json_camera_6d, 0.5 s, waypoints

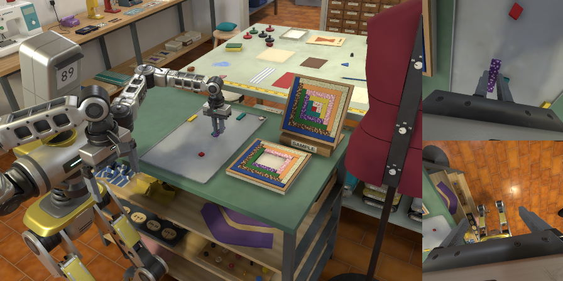R -222 96 886, 8 82 56, -57 50 -65, 110. L 32 -46 1612, 9 83 56, -87 -21 45, 18. Base. Camera 927, -8 -82 -56
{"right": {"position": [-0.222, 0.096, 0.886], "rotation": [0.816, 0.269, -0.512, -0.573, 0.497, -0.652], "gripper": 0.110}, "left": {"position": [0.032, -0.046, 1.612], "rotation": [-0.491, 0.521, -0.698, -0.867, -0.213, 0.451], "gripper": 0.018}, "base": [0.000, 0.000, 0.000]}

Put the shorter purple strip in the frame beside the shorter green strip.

{"right": {"position": [-0.222, 0.096, 0.886], "rotation": [0.816, 0.269, -0.512, -0.573, 0.498, -0.651], "gripper": 0.110}, "left": {"position": [0.103, -0.032, 1.525], "rotation": [-0.519, 0.515, -0.683, -0.851, -0.237, 0.468], "gripper": 0.000}, "base": [0.000, 0.000, 0.000]}
